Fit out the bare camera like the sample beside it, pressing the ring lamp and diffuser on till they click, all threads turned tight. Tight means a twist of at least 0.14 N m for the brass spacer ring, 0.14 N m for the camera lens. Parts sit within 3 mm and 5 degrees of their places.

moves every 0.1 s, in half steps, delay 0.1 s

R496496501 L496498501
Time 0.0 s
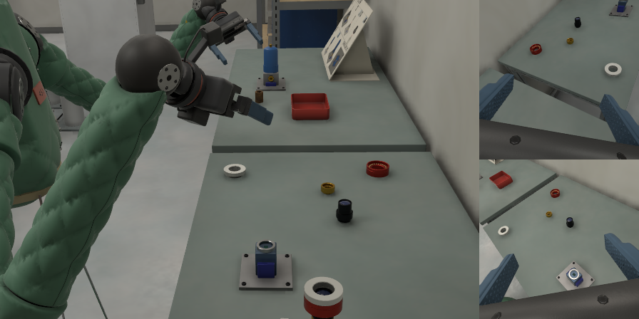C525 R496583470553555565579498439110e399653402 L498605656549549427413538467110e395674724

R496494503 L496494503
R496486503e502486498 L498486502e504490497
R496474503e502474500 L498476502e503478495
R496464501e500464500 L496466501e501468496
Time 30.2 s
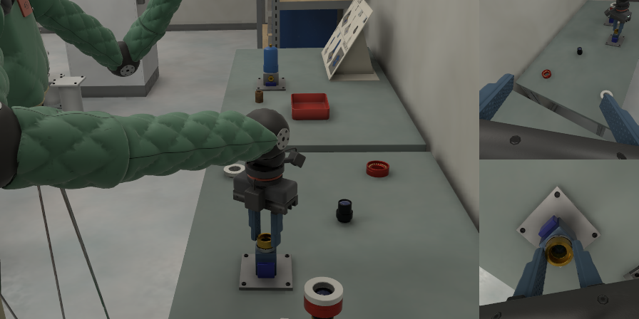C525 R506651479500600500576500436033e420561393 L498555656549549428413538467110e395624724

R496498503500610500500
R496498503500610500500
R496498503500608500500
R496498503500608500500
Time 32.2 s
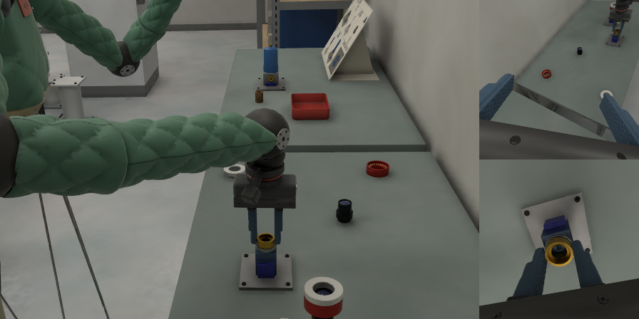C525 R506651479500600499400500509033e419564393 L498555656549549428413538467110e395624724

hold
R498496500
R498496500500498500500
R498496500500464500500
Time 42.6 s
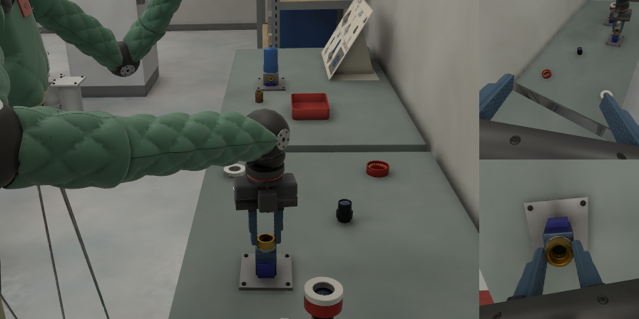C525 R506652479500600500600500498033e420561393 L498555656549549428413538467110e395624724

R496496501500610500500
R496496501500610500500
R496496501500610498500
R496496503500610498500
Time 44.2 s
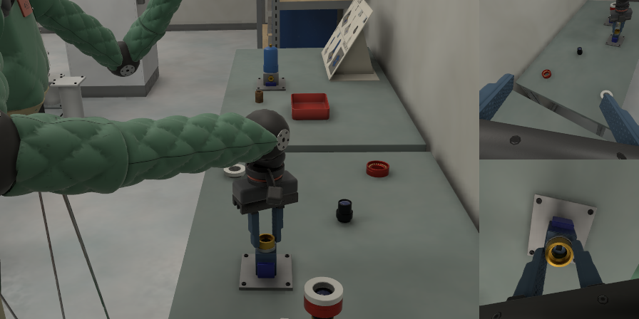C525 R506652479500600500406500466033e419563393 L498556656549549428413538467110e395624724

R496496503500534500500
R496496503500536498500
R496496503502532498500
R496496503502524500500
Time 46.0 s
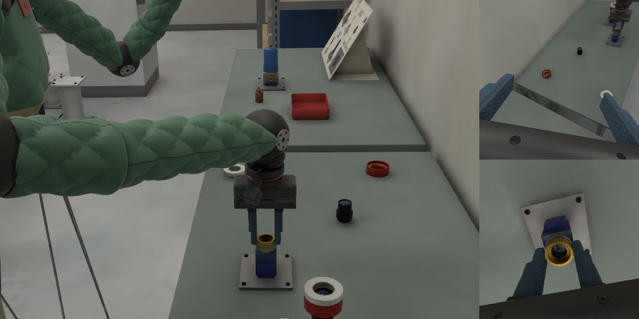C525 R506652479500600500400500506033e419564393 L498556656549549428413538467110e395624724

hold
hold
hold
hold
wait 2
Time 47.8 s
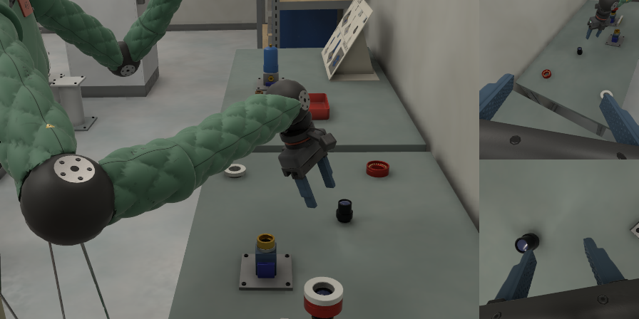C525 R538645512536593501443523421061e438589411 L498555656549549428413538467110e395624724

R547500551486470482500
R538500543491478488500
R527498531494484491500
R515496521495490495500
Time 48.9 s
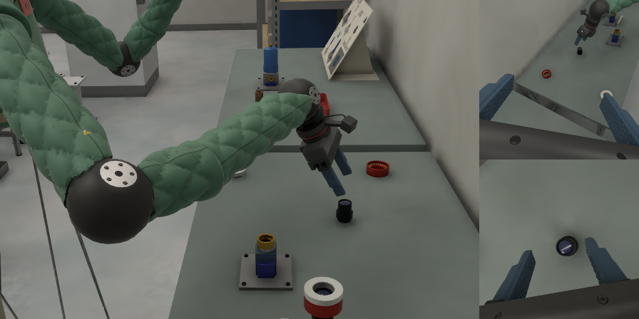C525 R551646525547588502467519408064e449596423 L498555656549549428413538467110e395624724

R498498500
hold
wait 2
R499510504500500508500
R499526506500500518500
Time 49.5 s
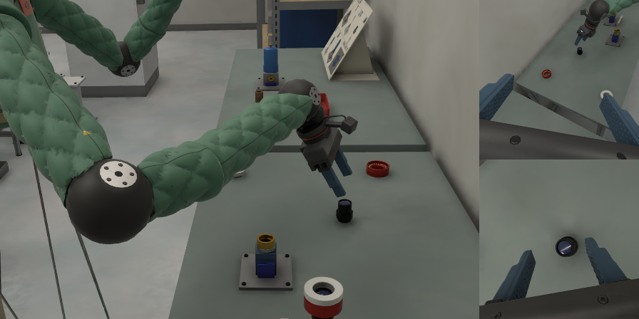C525 R551646525547588502467519408064e448596423 L498555656549549428413538467110e395624724

R499536506498500529500
R501536504497500537500
R500534502497500537500
R496530501499500533500
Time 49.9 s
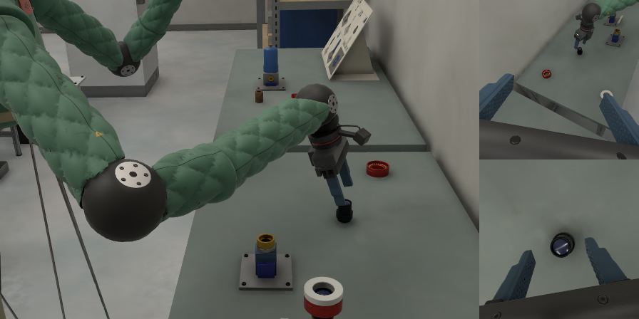C525 R551654526528596501463511408064e453599429 L498556656549549428413538467110e395624724

R496528503500500529500
R496526501499500525500
R496526501498500519500
R498522500498500511500
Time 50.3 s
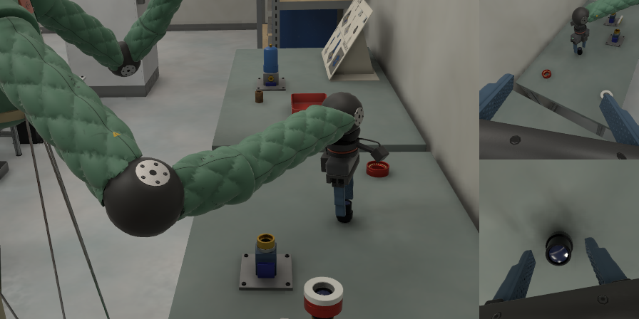C525 R551661526505600500462502408064e458601436 L498556656549549428413538467110e395624724

R498516500
R498510500500500502500
hold
R498498500
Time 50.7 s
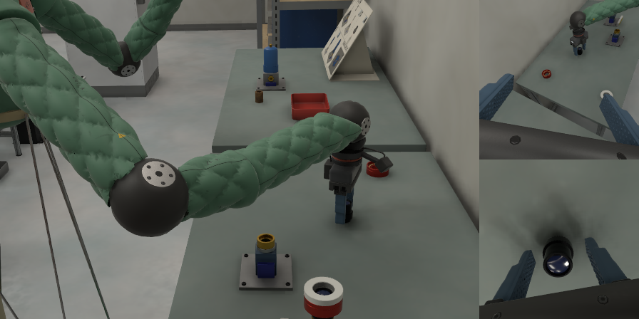C525 R551665526500600500462500408064e459603438 L498556656549549428413538467110e395624724

hold
hold
R498498500500500498460
R498498500500500498460
R496496501500500500460
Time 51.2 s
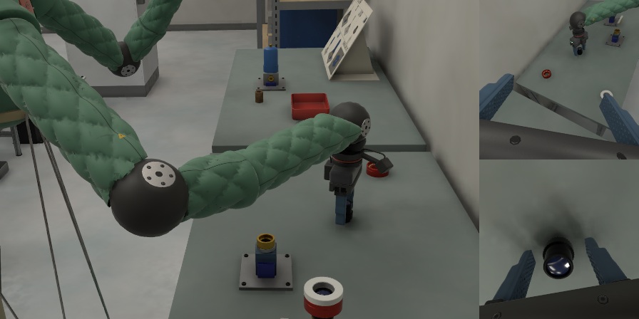C525 R551666526500600500462500407064e459603438 L498556656549549428413538467110e395624724

R498496500500500500460
R498496500500500500462
hold
R498494502
R498478500500490500500
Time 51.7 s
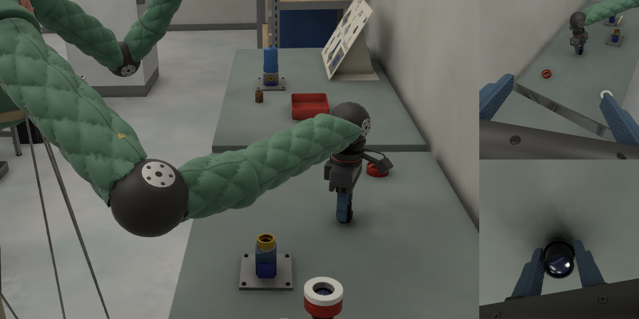C525 R551666526500600500462500408036e459603438 L498556656549549428413538467110e395624724

R493462497500478500500
R483454485500460500500
R470454474500440500500
R461460461500424500500
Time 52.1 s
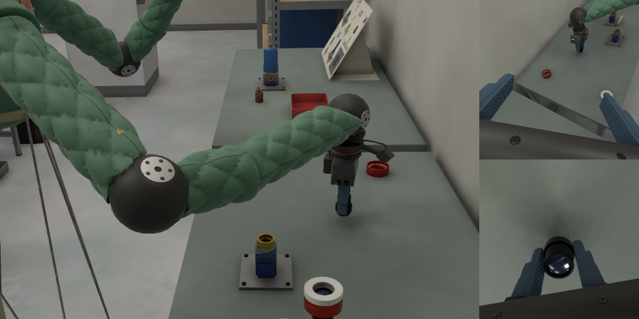C525 R549659523500600500484500401036e458597432 L498556656549549427413538467110e395624724

R457464458500412500500
R459470459500408500500
R462474463500408500500
R462474463500406502500
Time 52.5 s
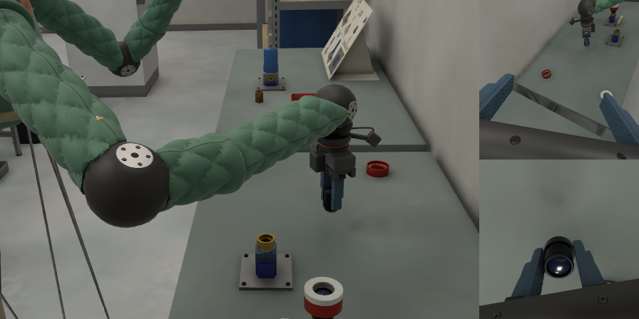C525 R541653516501600500541500409036e454589424 L498555656549549428413538467110e395624724

R462474463498404502500
R463478467500408500500
R462478465500406500500
R462478465500404500500
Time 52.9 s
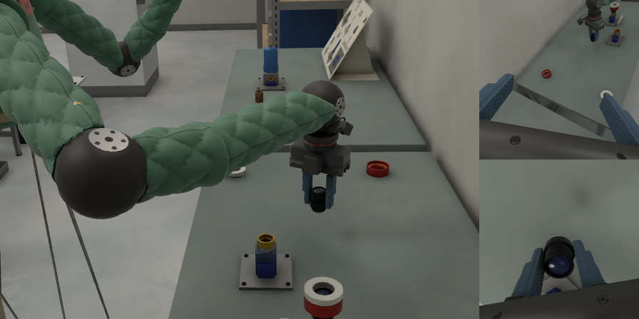C525 R534648508500600500590500457036e448580414 L498556656549549428413538467110e395624724

R464478466500406500500
R464478465498406500500
R462478465498406502500
R462480465500406502500
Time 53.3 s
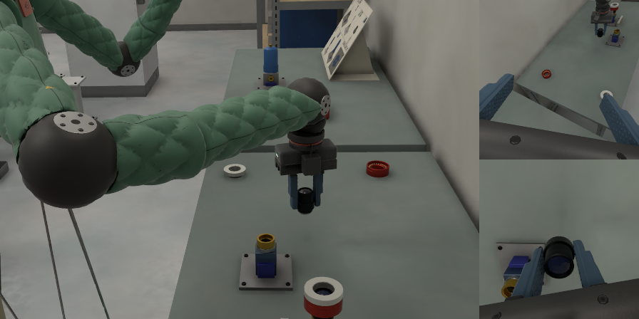C525 R525644499501600499593500537036e439569405 L498555656549549428413538467110e395624724

R462478463500408500500
R459476461500408500500
R459476459500410500500
R459478461500420500500
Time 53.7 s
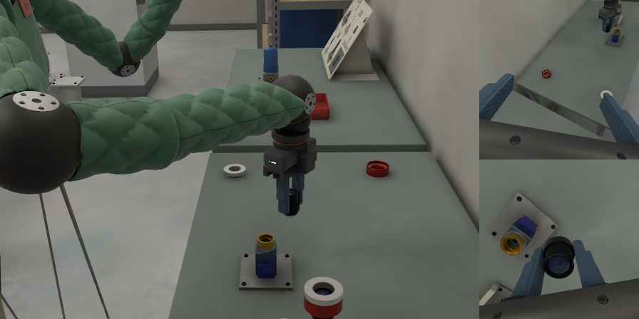C525 R518640491501600500555500583036e433563399 L498555656549549428413538467110e395624724

R462478465500432500500
R465480468498442500500
R470480472498452500500
R475482477500466500500
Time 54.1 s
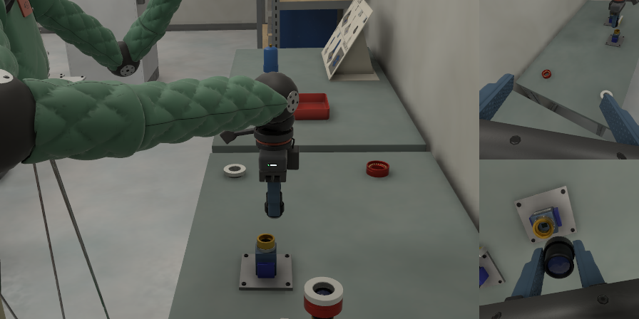C525 R510636483501600500505500600036e424554394 L498555656549549428413538467110e395624724

R480486484500478502500
R488492492500488502500
R496494499
R498496500
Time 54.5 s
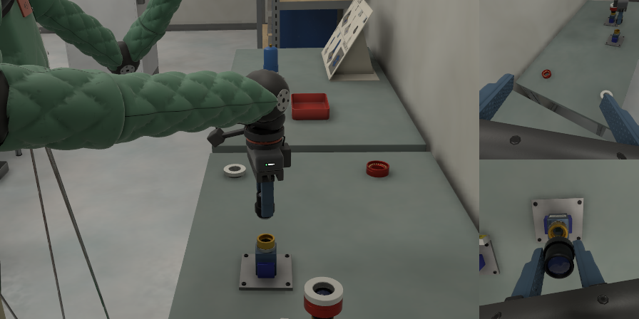C525 R506634480500600500486500599036e420549392 L498555656549549428413538467110e395624724

hold
hold
R498504500500500498500
R498514500
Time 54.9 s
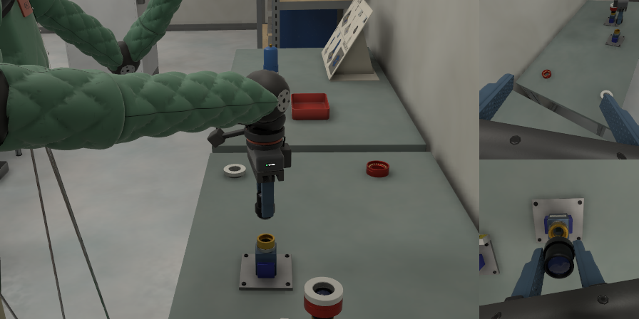C525 R506634479500600500486500599036e420549391 L498555656549549428413538467110e395624724

R498522500
R498528500
R498528500
R498524500
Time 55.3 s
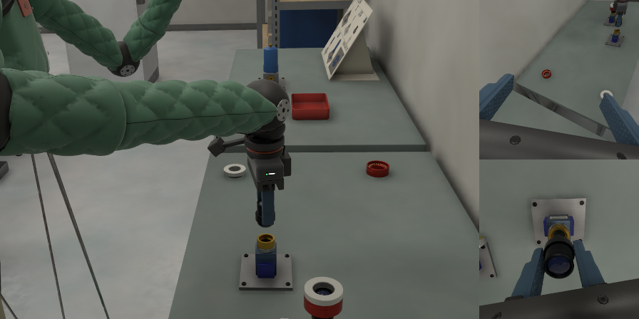C525 R506640479500600500486500599036e421551392 L498555656549549428413538467110e395624724

R498518500
R498514500
R498508500
R496506501
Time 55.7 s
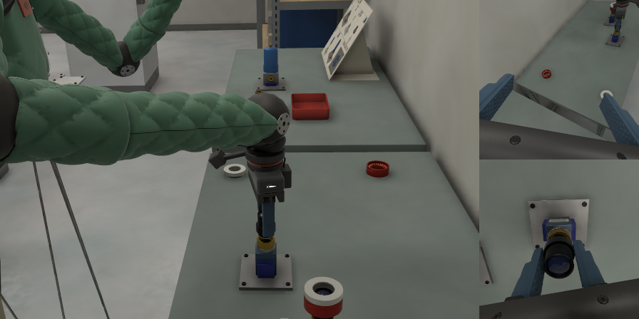C525 R506645479500600500486500599036e421552392 L498555656549549428413538467110e395624724

R496504503
R498502502
R498498500
R498500500
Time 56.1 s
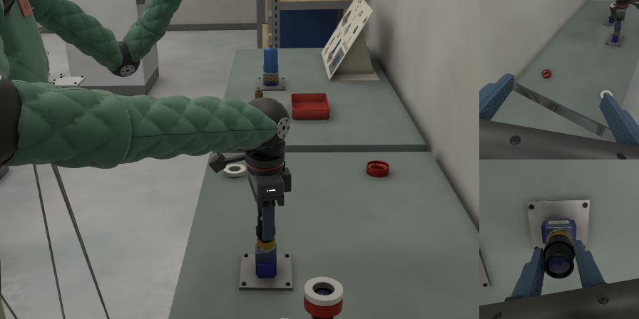C525 R506646479500600500486500599036e421553393 L498555656549549428413538467110e395624724

hold
hold
R498500500500544500500
R498500500500590500500e511506506
R496498501500608500500
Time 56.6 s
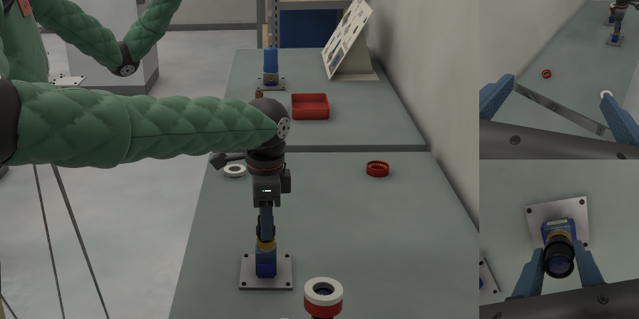C525 R506646479500600500509500600036e421553393 L498555656549549428413538467110e395624724

R496498501500608500500
R496498501500610500500
R496498501500608500500
R496498501500606498500
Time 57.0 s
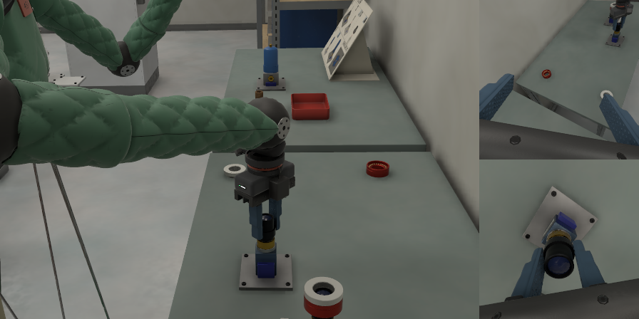C525 R506646479500600500585500553036e422553393 L498556656549549428413538467110e395624724

R496498501500608498500
R496498501500610500500
R496498503500606500500
R496498503500608498500
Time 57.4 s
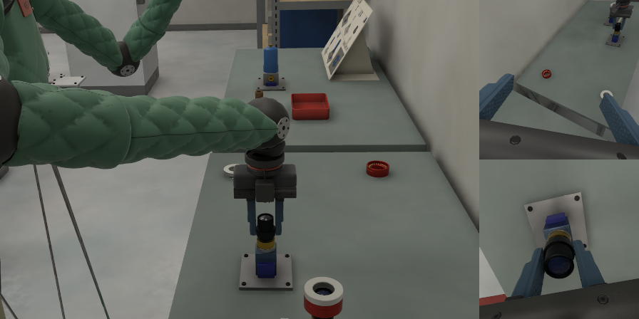C525 R506646479500600500599500485036e421553393 L498556656549549428413538467110e395624724

R496498503502608498500
R496498503500608498500
R496498503500608500500
R496498503500608498500e511506506
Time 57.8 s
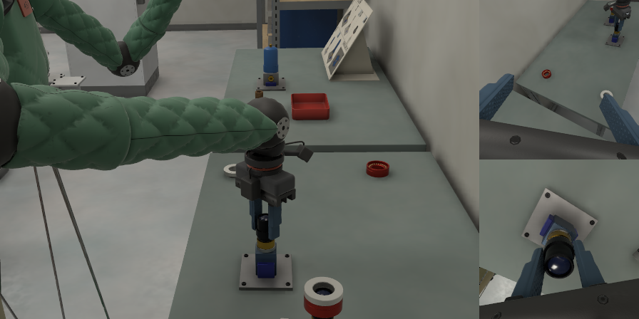C525 R506646479500600500557500418036e421554393 L498555656549549428413538467110e395624724

R496498503500608498500
R496498503500606500500
R498498502500606500500
R498498502500610500500
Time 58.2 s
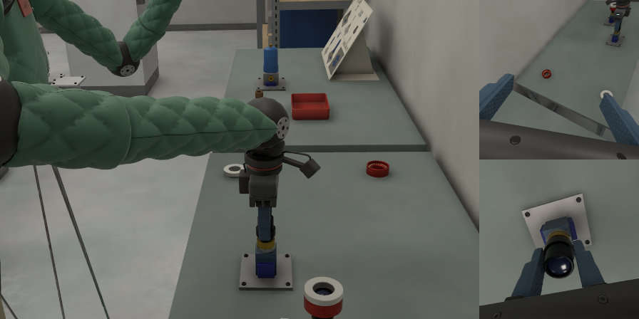C525 R506646479500600500479500402036e421553393 L498556656549549428413538467110e395624724

R498498502500608498500
R498496502500608498500
R498496502502606500500
R498494502502606500500
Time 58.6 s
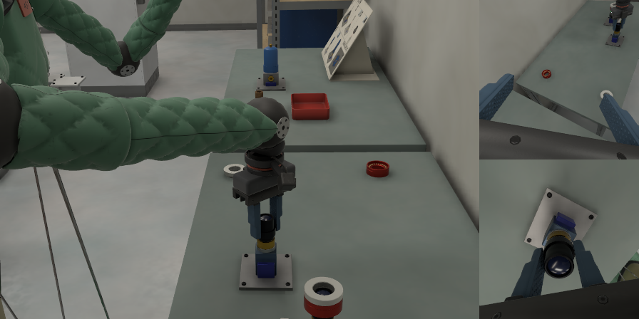C525 R506646479500600499415500448036e421554393 L498555656549549428413538467110e395624724

R498492502500606498500
R498490502500570498500
R498490502500528500500
hold
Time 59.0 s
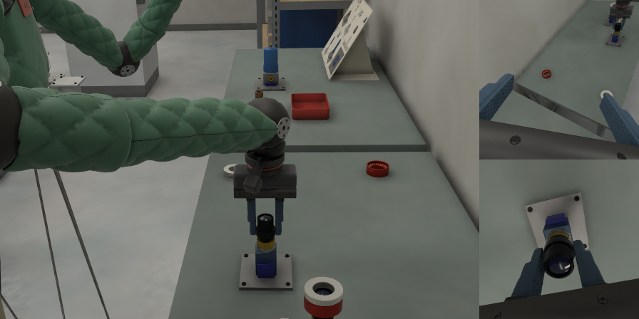C525 R506646479500600500400500507036e421555393 L498555656549549428413538467110e395624724

R498490502500500498500
hold
R496496503500500500500
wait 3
R498496500
hold
hold
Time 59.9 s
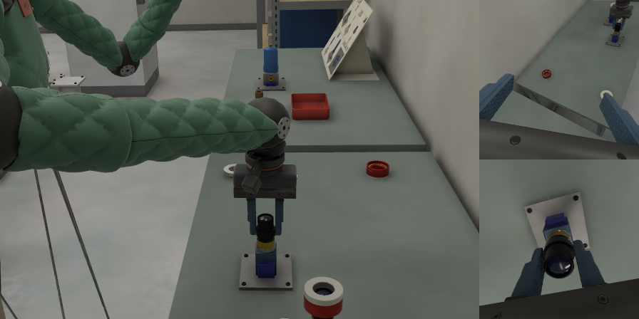C525 R506646479500600499400500508036e421555393 L498555656549549428413538467110e395624724

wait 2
R498496502500500500510
R498496502500500500508
hold
R496498501
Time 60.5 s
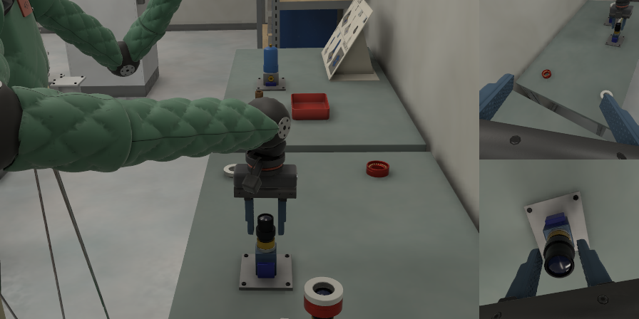C525 R506646479500600500400500508046e421555393 L498555656549549428413538467110e395624724

R496498501500480498500
R496496501500442498500
R496496501500412500500
R498496500500396500500
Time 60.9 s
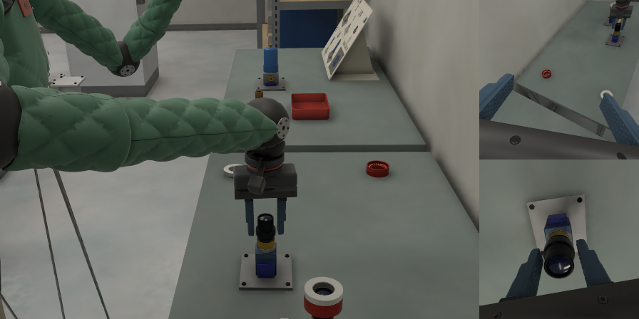C525 R506646479500600499401500489044e421555393 L498555656549549428413538467110e395624724

R498498500500392500500
R498498500500394500500
R496496501500392500500
R496496501500394500500
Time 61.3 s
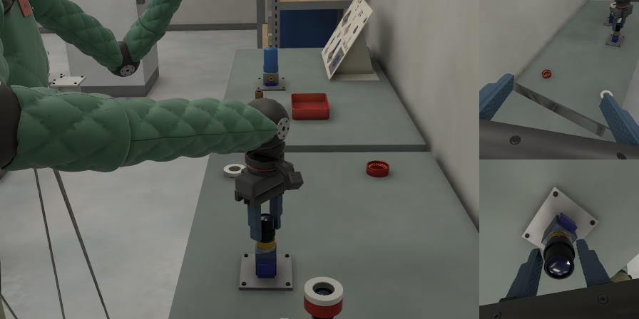C525 R506647479500600500439500421044e421555393 L498556656549549428413538467110e395624724

R498496502500392500500
R498496502500394500500
R498496500500392498500
R496496501500394498500
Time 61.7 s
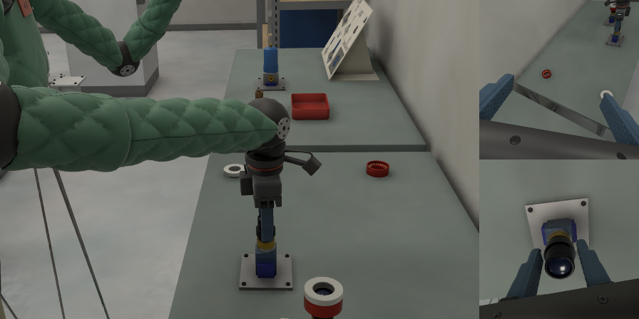C525 R506646479500600500515500401044e421555393 L498555656549549428413538467110e395624724

R496496501498394500500
R498498500498390500500
R498498502500390500500e511506506
R498496502500390500500
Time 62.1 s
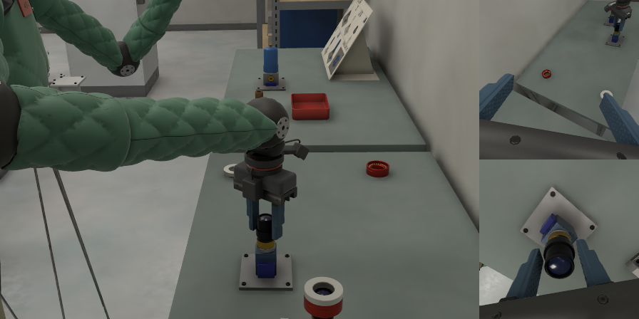C525 R506647479500600499588499452044e421554393 L498555656549549428413538467110e395624724

R498494500500394500500
R496496501500392500500
R498496500500394500500
R498496500498392500500
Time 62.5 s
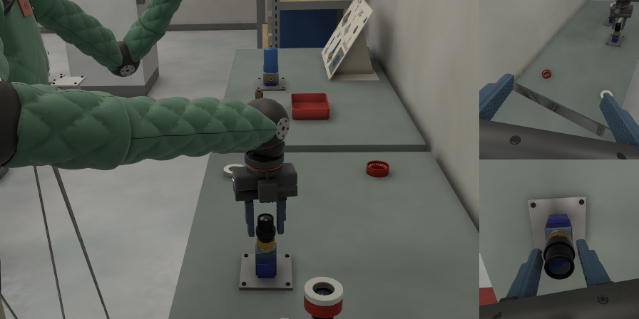C525 R506646479500600500598500521044e421554393 L498556656549549428413538467110e395624724

R498496500498392500500
R498496502500392500500
R498496502500392500500
R496496501500392500500
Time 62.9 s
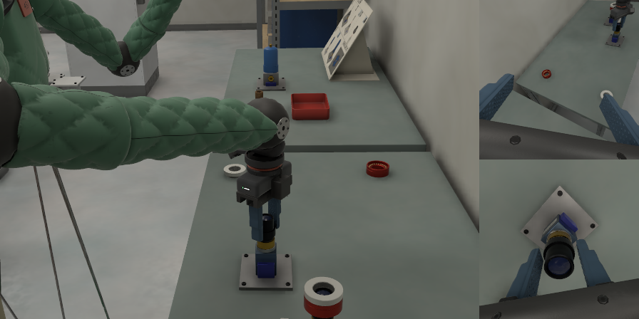C525 R506646479500600500542500591044e421554393 L498556656549549428413538467110e395624724

R496496501500402500488
R498496500500438500500
R498496500498478500500
R498496502498496500493
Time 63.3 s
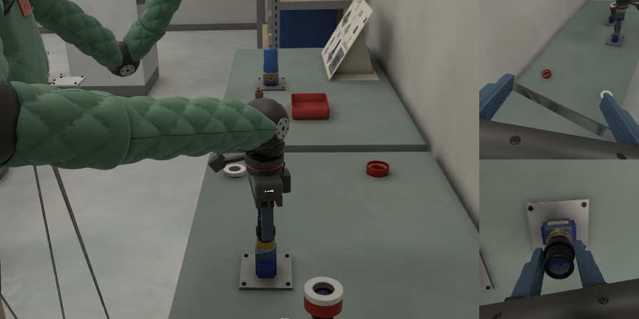C525 R506646479500600500487500599036e421553393 L498555656549549428413538467110e395624724

R498498502500508500500
R498498502500546498500e509506504
R498498500500586498500
R498498500500604500500
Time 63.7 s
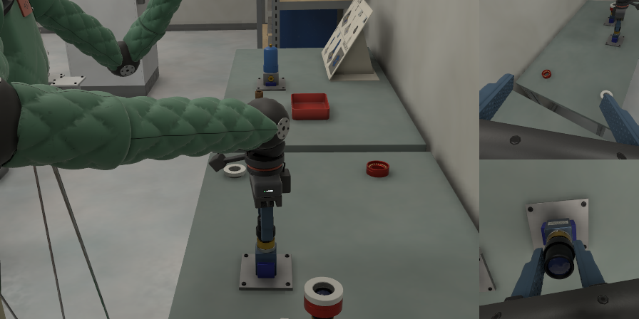C525 R506646479500600500500500600036e421553393 L498555656549549428413538467110e395624724

R498498500500608500500
R498498500500608498500
R498498500500608498500
R498498500500606500500
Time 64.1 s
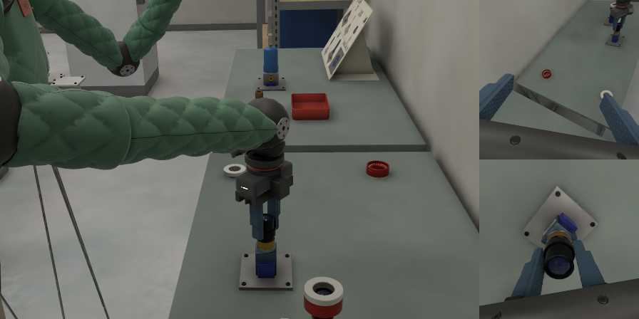C525 R506646479500600500572500569036e421554393 L498556656549549428413538467110e395624724

R498498500500606500500
R498498500500606498500
R498498500500606498500
R498498500500606500500e509508504
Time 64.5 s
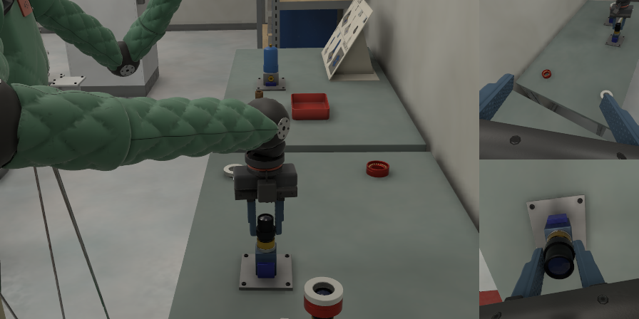C525 R506646479500600500600500495036e421554393 L498555656549549428413538467110e395624724

R498498500500608498500
R498498500500608498500
R496498501500608498500
R496498501500606498500
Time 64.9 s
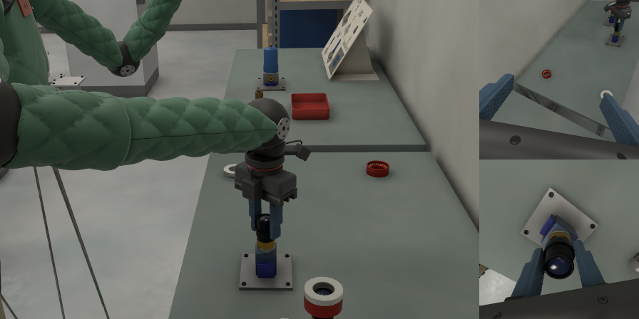C525 R506646479500600500565500424036e421554393 L498555656549549428413538467110e395624724

R496498501500606500500
R496498501500606500500
R496498501500608500500
R496498503500606500500
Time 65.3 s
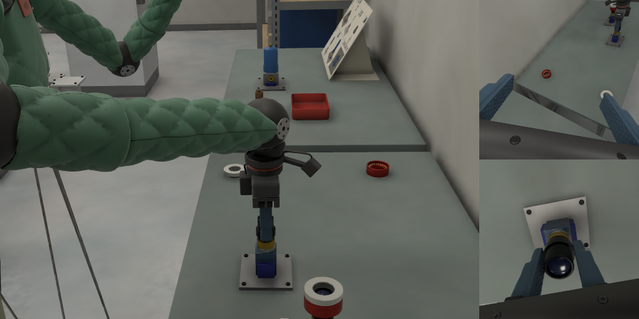C525 R506646479500600500480500402036e421555393 L498555656549549428413538467110e395624724

R496498503500610500500
R496498503500608500500e511508506
R496498503500608500500
R496498503500608500500
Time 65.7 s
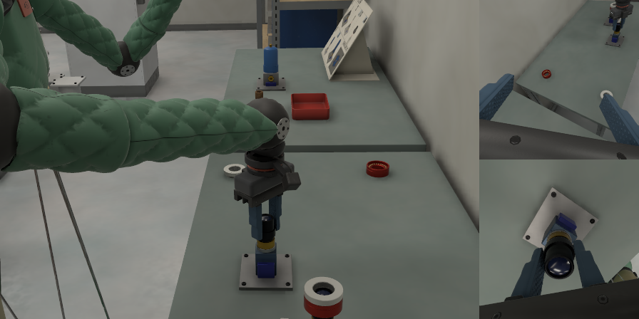C525 R506647479500600500420500439036e421555393 L498555656549549428413538467110e395624724

R496498503500604500500
R496498503500572500500
hold
hold
